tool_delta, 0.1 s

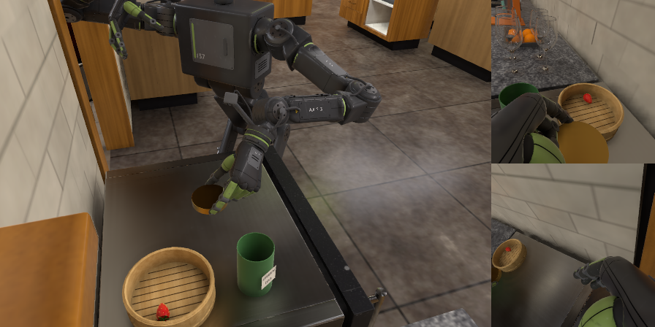R -276 299 951, 65 62 -45, -74 36 -57, 96, tips 15 -12 123, 21 106 124, 4 106 125, -13 107 122, -28 104 102. L -70 508 564, -68 72 -12, -18 -1 98, 47, tips 15 -5 125, 15 -90 127, 6 -45 62, -10 -43 55, -22 -42 51. Camera 640, 0 60 80, 100 0 0

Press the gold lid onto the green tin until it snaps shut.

R500500500500500500500 L489456479500500500484t502469497i502531497m500501501r500500500l500500500
